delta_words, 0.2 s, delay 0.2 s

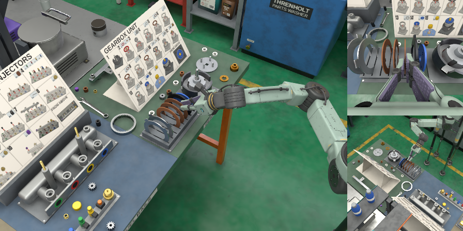R 34 1040 919, -64 64 42, 54 0 84, 2. Base. Camera 1143, -1 77 64, 100 1 0

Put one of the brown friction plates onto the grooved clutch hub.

R up 14 tipaway 0 close 2 B500500500
